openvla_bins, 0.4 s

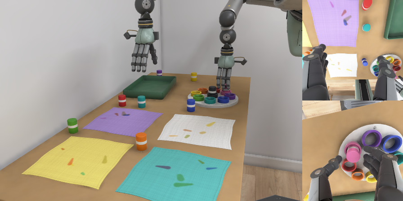R 372 -84 1350, 4 94 33, -44 31 -84, 55, tips 0 -37 145, 23 36 146, 0 36 147, -23 35 147. L -16 -150 1112, 4 94 33, 44 -31 84, 126, tips 0 76 145, 23 -74 147, 0 -74 147, -23 -74 147. Base. Camera 443, -4 -94 -33

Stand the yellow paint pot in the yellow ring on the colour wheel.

118 85 136 128 128 128 126 128 128 128 128 128 128 128 128 128 128 128 128 128 128 128 128 128 128 255 128 128 128 128 128 128 128 128 128 128 128 128 128 128 128
